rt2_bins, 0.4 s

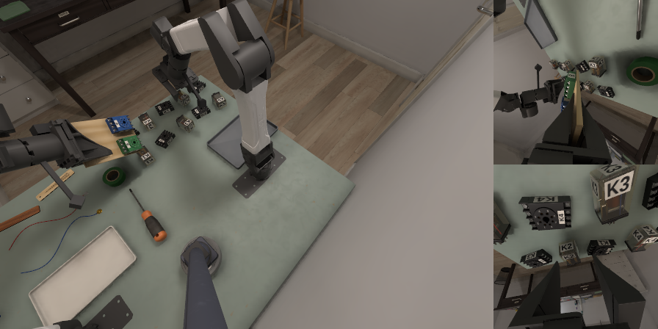R 448 -314 66, 48 6 -87, -4 100 5, 60. L 338 -6 158, 15 -78 -60, 59 56 -58, 6. Camera -116 -47 626, 32 -34 -88, -73 -68 0

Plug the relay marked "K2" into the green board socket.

0 132 118 121 121 122 125 52 128 128 128 128 127 128 255
